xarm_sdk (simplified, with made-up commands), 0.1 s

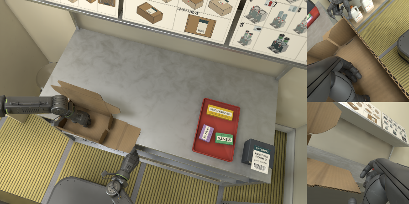R 418 -253 723, 69 14 -71, 70 -40 59, 29, tips 13 11 91, 13 68 91, 5 37 62, -9 33 55, -18 33 50. L 475 36 741, 0 30 -95, -3 95 30, 35, tips 13 -15 105, 18 -63 105, 3 -64 105, -11 -64 102, -23 -65 91. Base. Camera 248 -393 1829, 38 9 -92, 28 -96 2
right.set_servo_cartesian([418.3, -253.1, 723.4, 140.1, -21.9, 77.7])
right.set_gripper_position(305)
right.move_thumb(13.3, 10.7, 90.9)
right.move_index(13.3, 67.6, 91.1)
right.move_middle(5.4, 36.8, 62.4)
right.move_ring(-8.5, 33.5, 55.4)
right.move_little(-17.8, 32.5, 49.6)
left.set_servo_cartesian([474.8, 35.5, 741.5, 162.6, 0.3, -178.3])
left.set_gripper_position(372)
left.move_thumb(12.7, -15.5, 104.6)
left.move_index(17.7, -62.9, 105.0)
left.move_middle(3.2, -63.8, 105.4)
left.move_ring(-10.5, -63.6, 102.2)
left.move_little(-22.9, -65.0, 91.5)
base.move(0.0, 0.0, 0.0)

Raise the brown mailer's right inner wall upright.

right.set_servo_cartesian([448.0, -254.7, 712.8, 140.4, -21.8, 77.6])
right.set_gripper_position(306)
right.move_thumb(13.4, 10.6, 90.9)
right.move_middle(5.0, 36.9, 62.4)
right.move_ring(-8.6, 34.0, 55.0)
right.move_little(-17.5, 32.4, 49.5)
left.set_servo_cartesian([474.3, 36.9, 732.3, 161.7, 0.1, -178.3])
left.set_gripper_position(508)
left.move_thumb(12.9, -15.5, 104.5)
left.move_index(17.7, -83.9, 104.4)
left.move_middle(3.3, -68.9, 107.4)
left.move_ring(-10.3, -62.8, 102.1)
base.move(0.2, 0.0, 0.0)
